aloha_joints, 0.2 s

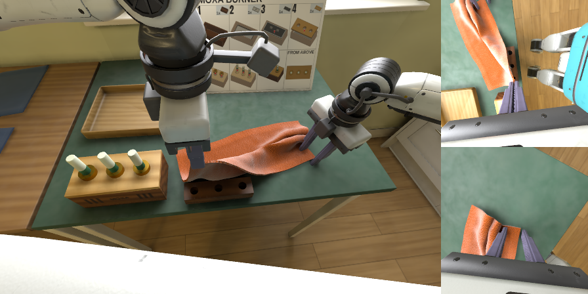R joints 81 48 -92 103 -100 79 -65, 469 -215 814, 7 4 -100, -86 -51 -8, 40. L joints 100 27 -81 122 105 -97 19, 317 68 983, 0 0 -100, -97 -22 0, 3. Torso joints 322. Base. Head 6 55. Camera 141 8 1281, 57 6 -82, 11 -99 0
[1.746, 0.474, -1.409, 2.122, 1.833, -1.693, 0.331, 0.02, 1.418, 0.844, -1.611, 1.802, -1.738, 1.376, -1.128, 0.31, 0.322, 0.000, 0.000, 0.000, 0.106, 0.960]

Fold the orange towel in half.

[1.746, 0.473, -1.410, 2.120, 1.834, -1.694, 0.330, 0.00, 1.415, 0.842, -1.613, 1.799, -1.739, 1.373, -1.128, 0.00, 0.322, 0.000, 0.000, 0.000, 0.105, 0.960]
